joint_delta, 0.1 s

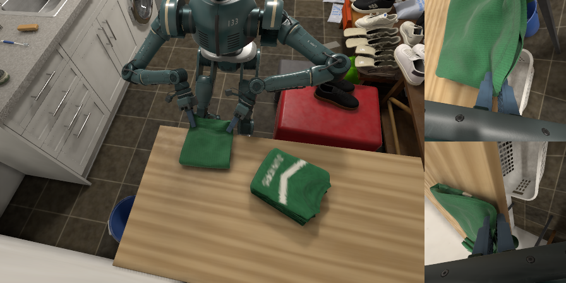R joints 45 39 -58 130 -150 77 156, 451 -62 845, 64 36 -68, -73 0 -68, 8. L joints 81 55 -97 131 -146 51 -3, 453 95 843, 62 -43 -66, -73 -2 -68, 9. Torso joints 283. Base. Camera 1000 195 1738, -46 -16 -87, -19 98 -8

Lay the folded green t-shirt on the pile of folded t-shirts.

R502499502501503503500499 L502500500500505500498496 B500500500
